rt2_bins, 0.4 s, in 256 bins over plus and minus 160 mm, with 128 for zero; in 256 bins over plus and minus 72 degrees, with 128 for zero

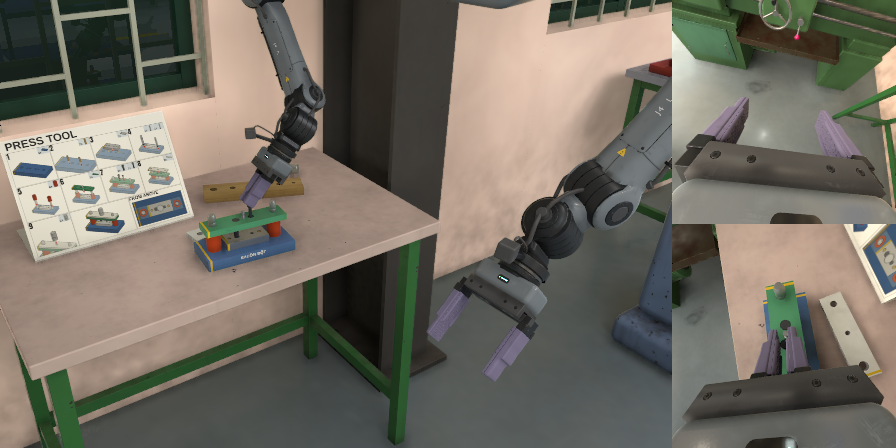R 283 -374 136, 62 -18 -76, -31 -95 -2, 13. L 528 377 260, 73 -13 -67, -18 -98 0, 94. Base. Camera 1185 748 854, -64 -60 -48, -69 73 1

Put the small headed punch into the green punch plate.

0 126 129 128 128 128 128 255 128 128 128 128 128 128 0 128 128 128
